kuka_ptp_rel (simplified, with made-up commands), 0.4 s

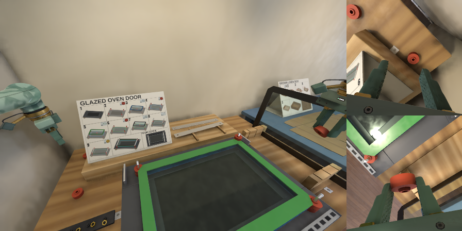R joints 128 66 -98 74 149 -138 -25, 507 -506 302, 0 0 -100, 100 -7 0, 36. L joints 118 50 -120 44 148 -102 162, 596 515 180, 3 -10 -99, 64 77 -6, 50. Torso joints 246. Base. Head 0 30. Camera 197 0 535, 87 0 -50, 0 -100 0

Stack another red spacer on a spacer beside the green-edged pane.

R: GRIP(31.3)
L: PTP_REL {A1 -9.43, A2 -1.71, A3 2.11, A4 -1.54, A5 -6.22, A6 21.44, A7 3.39}
